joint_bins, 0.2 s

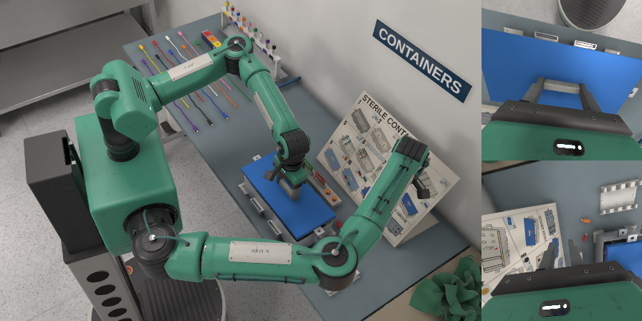R joints 96 29 -89 64 93 -96 -67, 745 -235 185, 0 0 -100, -98 -21 0, 27. L joints 100 11 -98 100 -81 83 -80, 501 -61 125, -1 1 -100, -22 98 1, 70. Torso joints 607. Base. Camera 82 -794 1274, 21 60 -77, 94 -34 0

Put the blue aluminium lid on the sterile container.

128 128 128 128 128 128 128 62 128 126 128 126 129 129 125 138 128 128 128 128
